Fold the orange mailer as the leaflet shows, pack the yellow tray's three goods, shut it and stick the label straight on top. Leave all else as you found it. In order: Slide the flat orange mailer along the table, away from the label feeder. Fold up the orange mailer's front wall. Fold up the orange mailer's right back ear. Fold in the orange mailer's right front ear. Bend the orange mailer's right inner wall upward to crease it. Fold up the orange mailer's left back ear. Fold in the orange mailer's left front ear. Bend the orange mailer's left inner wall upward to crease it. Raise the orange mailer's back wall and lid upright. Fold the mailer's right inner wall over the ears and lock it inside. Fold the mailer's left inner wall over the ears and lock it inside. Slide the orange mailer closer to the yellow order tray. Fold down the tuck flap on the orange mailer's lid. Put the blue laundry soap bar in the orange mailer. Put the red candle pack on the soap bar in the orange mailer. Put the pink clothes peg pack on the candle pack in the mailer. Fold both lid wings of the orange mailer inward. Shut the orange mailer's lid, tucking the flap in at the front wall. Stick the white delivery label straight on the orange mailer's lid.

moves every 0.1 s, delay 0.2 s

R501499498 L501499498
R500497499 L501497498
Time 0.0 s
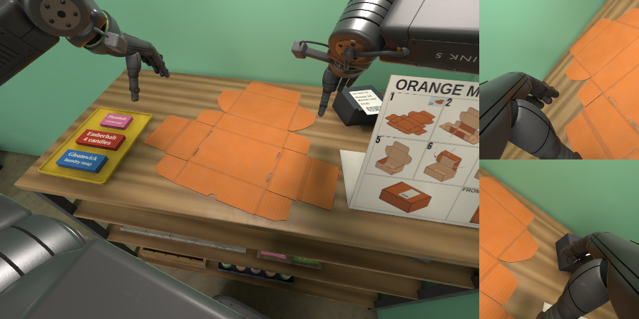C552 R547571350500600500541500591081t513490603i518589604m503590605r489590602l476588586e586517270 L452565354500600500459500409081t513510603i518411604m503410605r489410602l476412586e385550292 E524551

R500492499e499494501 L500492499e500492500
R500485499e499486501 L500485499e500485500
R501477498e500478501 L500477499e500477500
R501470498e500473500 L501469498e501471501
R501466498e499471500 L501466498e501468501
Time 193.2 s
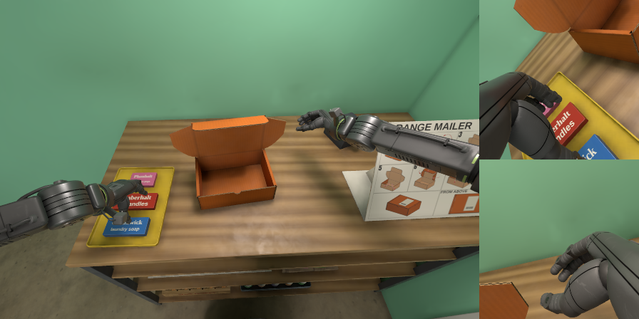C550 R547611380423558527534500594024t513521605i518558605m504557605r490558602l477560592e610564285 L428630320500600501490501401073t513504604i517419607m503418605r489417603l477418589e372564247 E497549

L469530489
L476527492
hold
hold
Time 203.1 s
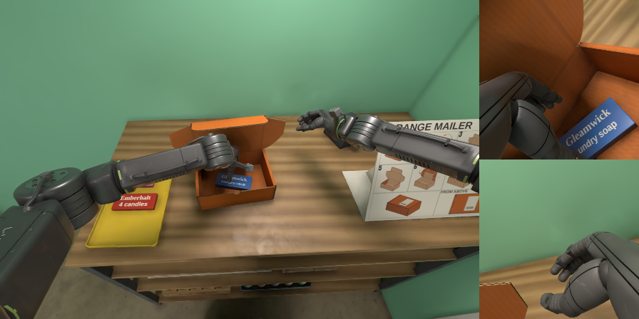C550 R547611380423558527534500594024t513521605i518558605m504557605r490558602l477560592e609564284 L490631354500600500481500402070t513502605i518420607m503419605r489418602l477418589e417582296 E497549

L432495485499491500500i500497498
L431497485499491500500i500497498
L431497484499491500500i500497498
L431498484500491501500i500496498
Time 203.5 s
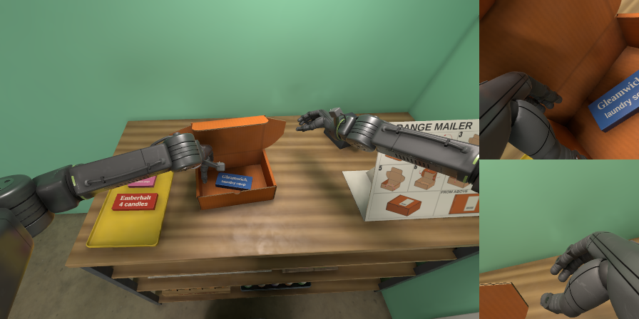C550 R547611380423558527534500594024t513521605i518558605m504557605r490558602l477560592e610564284 L470628350501600500491500400070t513502605i517420607m503419605r489418602l477418589e401579288 E497549

L431498483500491501500
L431499482500493501500e461482460
L432501481
L434505480i501497498
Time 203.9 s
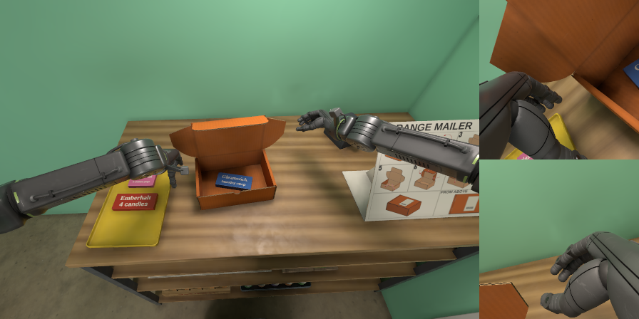C550 R547611380423558527534500594024t513521605i518558605m504557605r490558602l477560592e610564284 L447628345500600501501501400070t513502605i517420607m503419605r489418602l477418589e387576275 E497549

L437510480i501497498
L443519482i500497498
L451530486i500496498
L464531490i500496498
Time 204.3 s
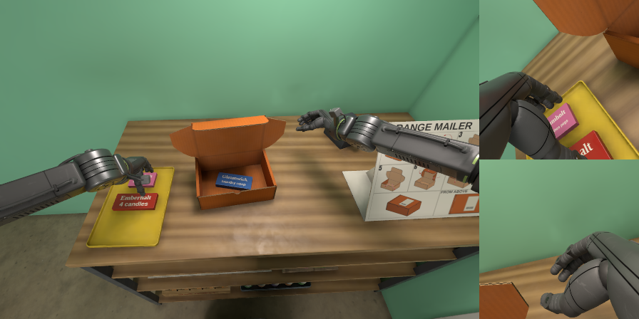C550 R547611380423558527534500594024t513521605i518558605m504557605r490558602l477560592e610564284 L427631339500600500502500400070t513502605i518421607m503419605r489418602l477418589e377570261 E497549

L479521495i500496498
L491510497
hold
L500500498500500500500
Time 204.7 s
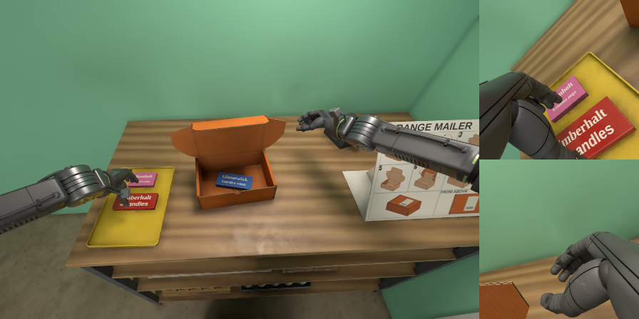C550 R547611380423558527534500594024t513521605i518558605m504557605r490558602l477560592e610564284 L418639337500600500502500400070t513502605i517420607m503419605r489418602l477418589e376570256 E497549

hold
L501501499
L501511500
L502523500
L502528500
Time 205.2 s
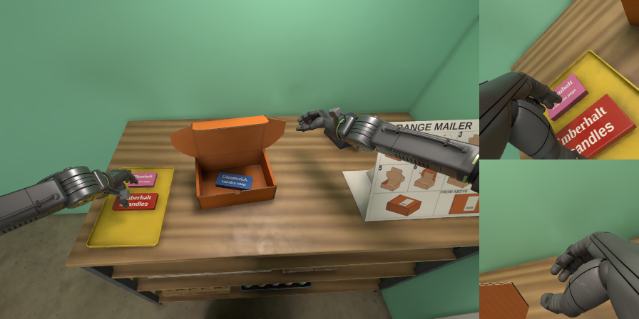C550 R547611380423558527534500594024t513521605i518558605m504557605r490558602l477560592e610564284 L418639337500600500502500400070t513502605i517420607m503419605r489418602l477418589e376570256 E497549

L502528499
L501525499
L501522499
L501515499
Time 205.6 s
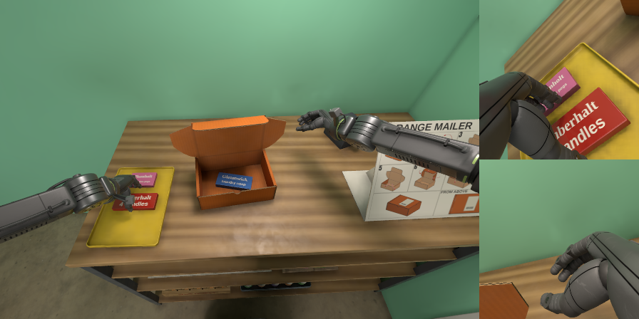C550 R547611380423558527534500594024t513521605i518558605m504557605r490558602l477560592e610564284 L418648337500600500502500400070t513502605i517420607m503419605r489418602l477418589e377575257 E497549

hold
L500502499
hold
hold
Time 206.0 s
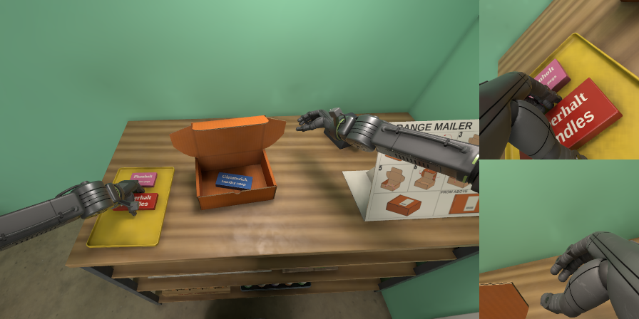C550 R547611380423558527534500594024t513521605i518558605m504557605r490558602l477560592e610564284 L418653337500600500502500400070t513502605i517420607m503419605r489418602l477418589e378577258 E497549

hold
hold
L501499499
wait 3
Lt500497500i500495499m500502500r500503500l500502501
Lt500495500i500497499m500505500r500505500l500504502
Li500498499r500505500
Lt499495500i500499499m500505500r500505500l500504502
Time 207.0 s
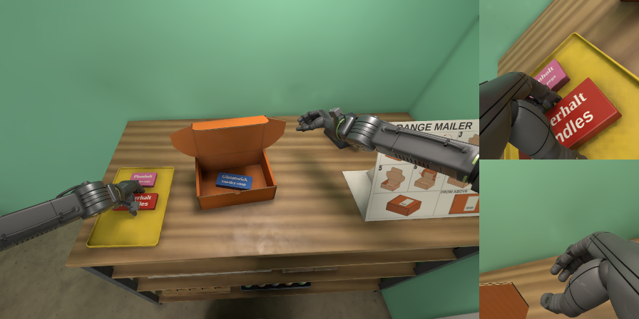C550 R547611380423558527534500594024t513521605i518558605m504557605r490558602l477560592e610564284 L418653337500600500502500400069t513501605i517418607m503420605r490420602l477419589e378577258 E497549

Lt499495500m500505500r500505500l500505501
Lt500495500m500505500r500505500
Lt500496500i501492498m500505500r500505500l500506500
Lt500496500m500505500r500505500l500506500
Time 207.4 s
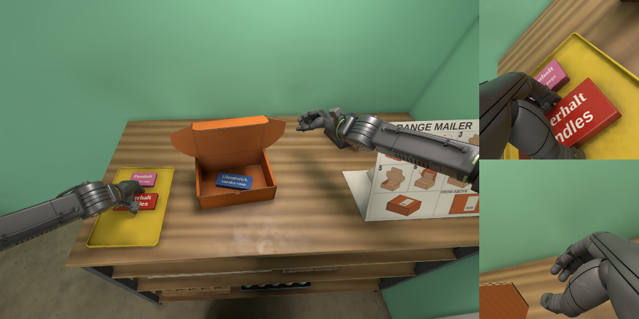C550 R547611380423558527534500594024t513521605i518558605m504557605r490558602l477560592e610564284 L418653337500600500502500400058t512494605i517421607m503427606r490426602l477425592e378577258 E497549

Li500496499m500501500r500497500l500497500
Lt500491500i500502501l500494500
Lt500486499i500506502m500502499
Lm501504499r500500499
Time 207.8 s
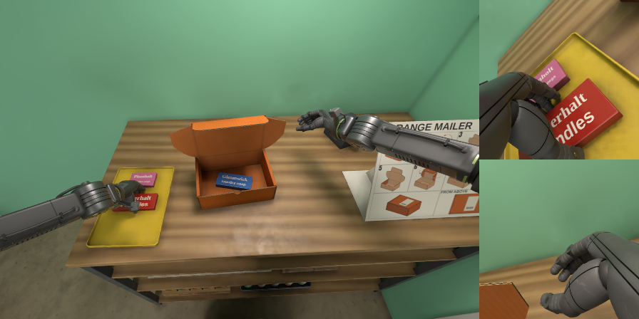C550 R547611380423558527534500594024t513521605i518558605m504557605r490558602l477560592e610564284 L418653337500600500502500400059t513493605i518414605m503428606r489428602l477427592e378577258 E497549

L501497499i500505501m501508499r500502500l500501500
L501486500m501511499r500503500l500502500
L503472500r500504500e496487501
L512461503t499489499r500503500e496484504
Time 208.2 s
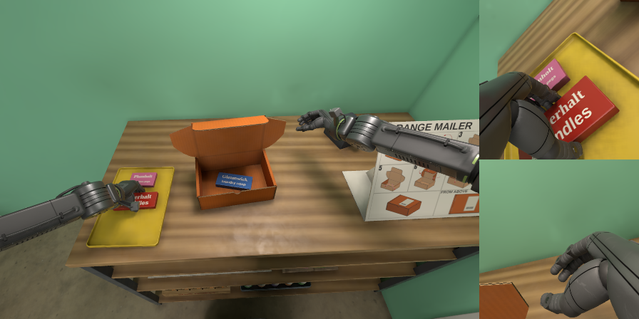C550 R547611380423558527534500594024t513521605i518558605m504557605r490558602l477560592e610564284 L418652337500600500502500400052t513489605i518422607m503426606r489425602l477425592e378576258 E497549

L523456505500501500500m500508499
L537455510i500498500
L548456513500502500500
L557461515500503500500
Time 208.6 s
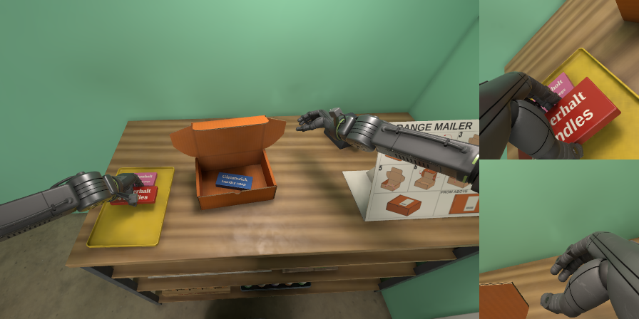C550 R547611380423558527534500594024t513521605i518558605m504557605r490558602l477560592e610564285 L423641338500600500502500400052t513490605i518423608m503427606r489427602l477426591e378572260 E497549

L562468515500504500500
L567478514500506500500e531509544
L569487513500507500500e536510545
L571495513500509500500e541512544
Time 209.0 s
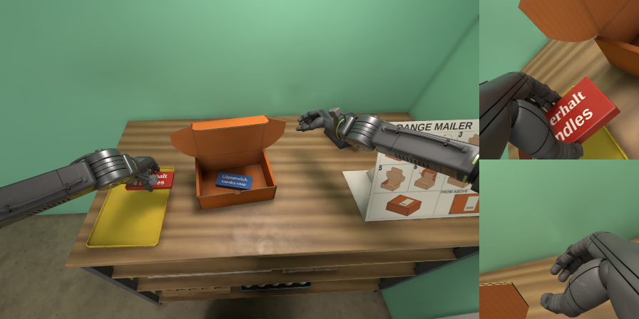C550 R547611380423558527534500594024t513521605i518558605m504557605r490558602l477560592e610564284 L441629343500600500499500400053t513490605i518422607m503427606r489427602l477426591e385574272 E497549

L571499512500509500500e545513542
L572501512500509499500e548512539
L571501511500509499500
L569502512501509500500t498489499i500501500
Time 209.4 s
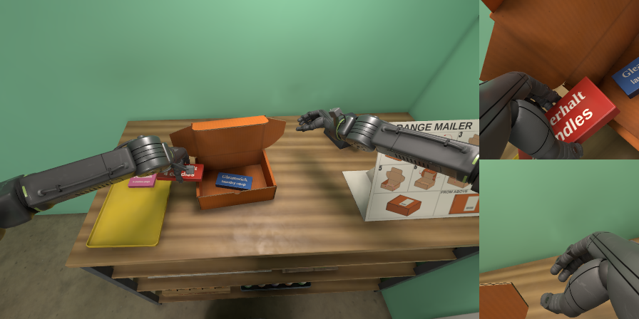C550 R547611380423558528534500594024t513521605i518558605m504557605r490558602l477560592e610564284 L463627348500600500489500401053t513490605i518421607m503427606r489427602l477426591e398578286 E497549

L565503512501508500500
L559505513
L549506513
L533505509e532502513
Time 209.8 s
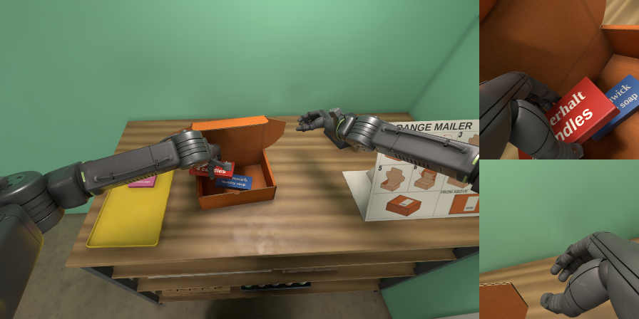C550 R547611380423558528534500594024t513521605i518558605m504557605r490558602l477560592e610564284 L485629352500600500480499402052t513490605i518423607m503427606r489427602l477426591e415581295 E497549

Le517500507
hold
hold
hold
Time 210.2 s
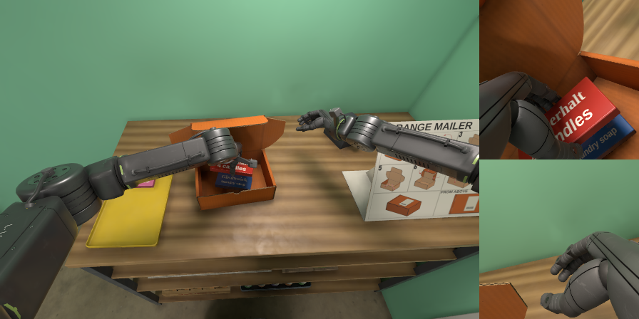C550 R547611380423558527534500594024t513521605i518558605m504557605r490558602l477560592e609564284 L496630355500600500479500402053t513490605i518423607m503427606r489427602l477426591e422581298 E497549

hold
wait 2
L498500499
Lt497489499
hold
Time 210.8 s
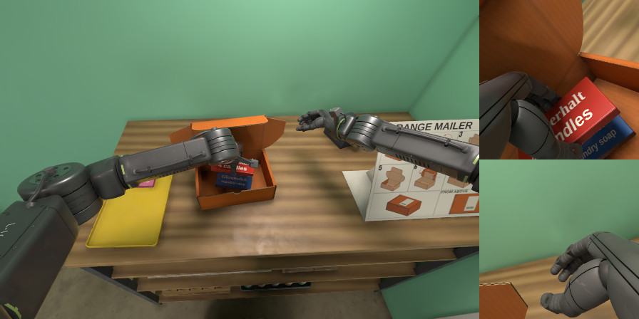C550 R547611380423558527534500594024t513521605i518558605m504557605r490558602l477560592e609564284 L496630355500600500479500402053t513490605i518423607m503427606r489427602l477426591e423581298 E497549

L499499499
hold
hold
L499516499
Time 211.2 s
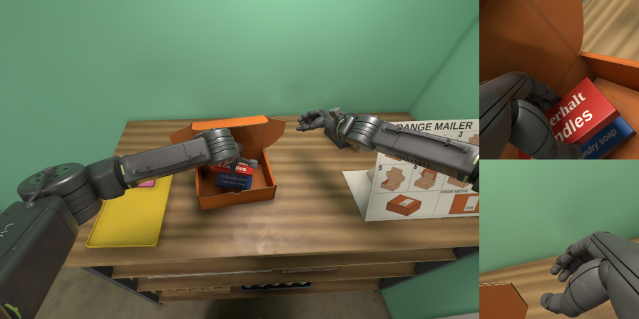C550 R547611380423558527534500594024t513521605i518558605m504557605r490558602l477560592e610564284 L496630355500600500479500402053t511490605i518423607m503427606r489427602l477426591e423582298 E497549

L499532499
L499544498t500488499
L499544499
L499537498
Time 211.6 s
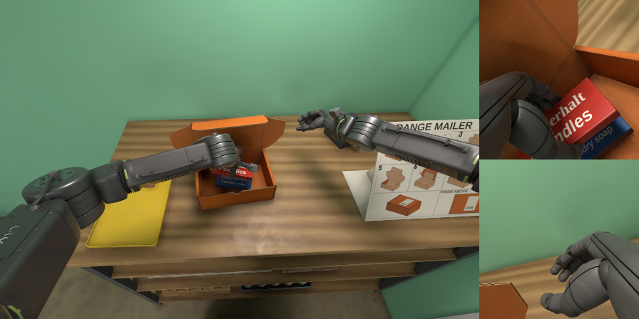C550 R547611380423558527534500594024t513521605i518558605m504557605r490558602l477560592e610564284 L496640355500600500479500402053t512490605i518423607m503427606r489427602l477426591e424585297 E497549

L499528498
L499516498
L499507499
hold
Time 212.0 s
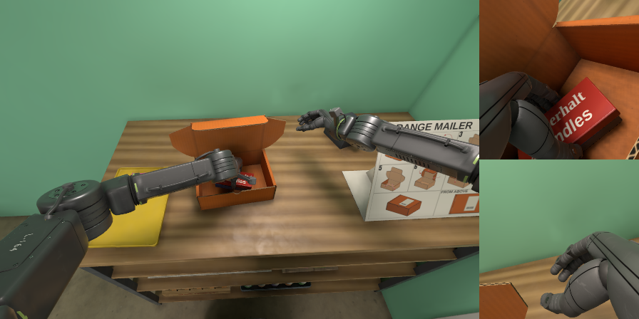C550 R547611380423558527534500594024t513521605i518558605m504557605r490558602l477560592e610564284 L496649355500600500479500402053t512490605i518423607m503427606r489427602l477426591e426590295 E497549

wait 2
L499502499t499491499m501506499
Lt500497500m500502500r500501500
Lt500501500m500499500r500499500
Lt500501500i500498500m500499500r500498500l500499500
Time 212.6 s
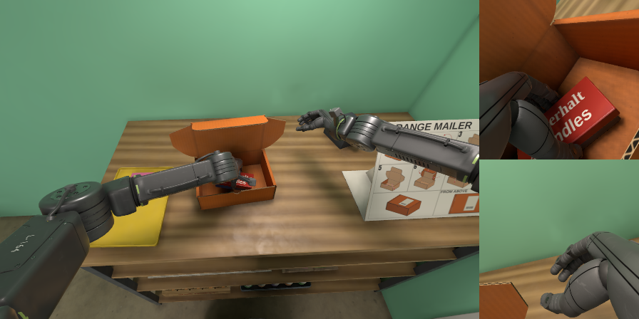C550 R547611380423558527534500594024t513521605i518558605m504557605r490558602l477560592e609564285 L496649355500600500479500402053t512490605i518423607m503427605r489427602l477426591e426590295 E497549

Lt500502500i500497500m500498500r500497500
Lt500502500i500497499m500497500r500497500l500497499
Lt500507500i500497499m500493500r500493500l500494498
Lt500510500i500494498l500493497
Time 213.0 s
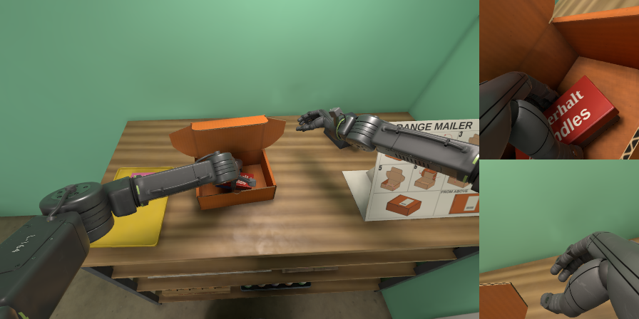C550 R547611380423558527534500594024t513521605i518558605m504557605r490558602l477560592e610564284 L496649355500600500479500402057t512492605i518420607m503425605r489424602l477425591e426591294 E497549

Li500491498l500495498
Lt501505500i500491498
Li500493498
Li500497499l500501501
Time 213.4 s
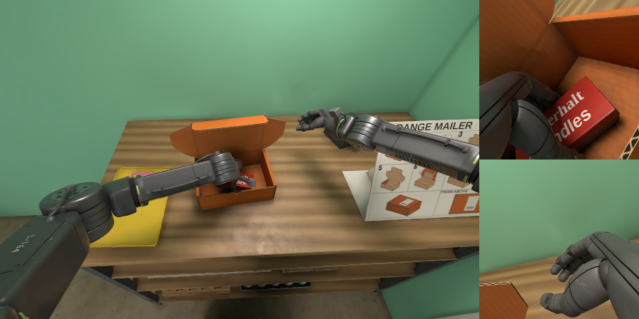C550 R547611380423558527534500594024t513521605i518558605m504557605r490558602l477560592e610564284 L496649355500600500479500402072t512502605i518417606m503419605r489418602l477418589e426591294 E497549

L499495499i500501500l500501500e500495503
L499480499i500502501l499500500e497489505
L499463499i500503501l500499500e493482508
L496451498i500504500e489478508
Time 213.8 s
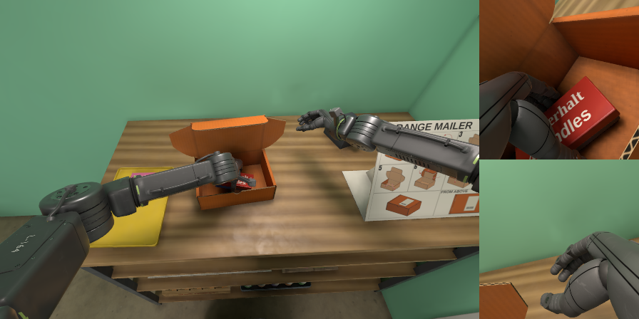C550 R547611380423558527534500594024t513521605i518558605m504557605r490558602l477560592e610564284 L496649355500600500479500402074t513503605i518413605m503419605r489418602l477419589e426589295 E497549

L490448497
L473458494500497500500i500503500
L456471490500494500500
L441485487499491500500
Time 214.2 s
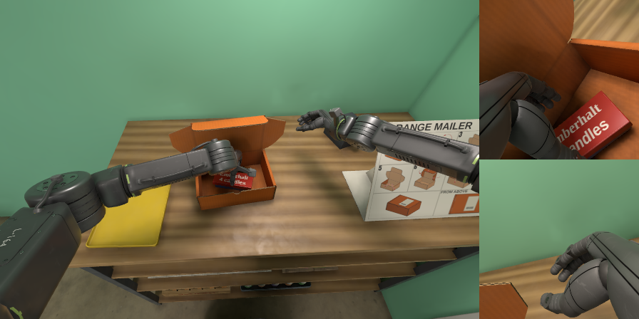C550 R547611380423558527534500594024t513521605i518558605m504557605r490558602l477560592e609564284 L495634355500600501479501402072t513503605i517418605m503419605r489418602l477418589e420583297 E497549

L434492485499491500500e450491476
L432496485500491500500e450490472
L432498484500491500500
L432498484500491500500
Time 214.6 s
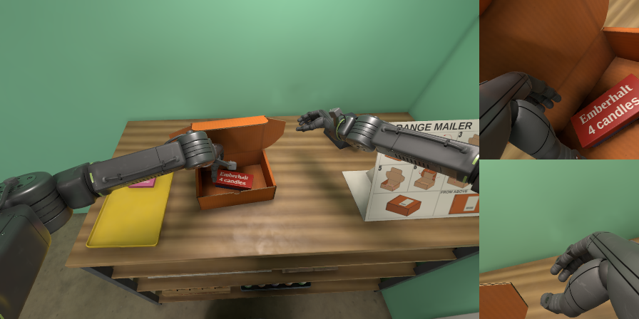C550 R547611380423558527534500594024t513521605i518558605m504557605r490558602l477560592e610564284 L477629351500600500488500401072t513503605i517419606m503419605r489418602l477418589e405580290 E497549

L432498486499491500500
L432498492499492500500
L432499500499493501500
L435501514e478485479
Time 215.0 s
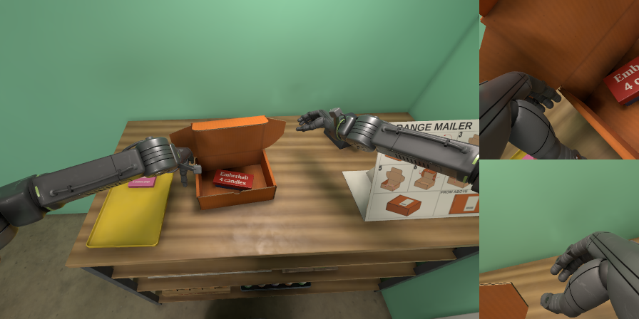C550 R547611380423558527534500594024t513521605i518558605m504557605r490558602l477560592e610564284 L455628347501600500498500400072t513503605i517419606m503419605r489418602l477418589e390577278 E497549

L439502525e486486488
L443507531
L446514529501500500500
L452524518
